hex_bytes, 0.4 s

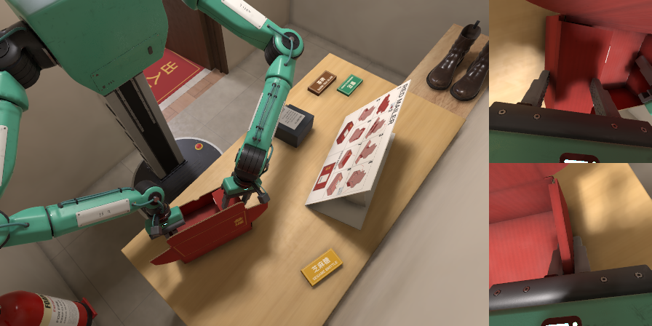R -292 969 278, 22 86 -45, -90 0 -43, 10. L -103 916 390, -32 92 -21, -85 -38 -38, 60. Base. Camera 994, -7 86 51, 100 8 0

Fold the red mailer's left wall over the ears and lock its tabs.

800800800800800800EED8307BC8B0A4390082D837800800800
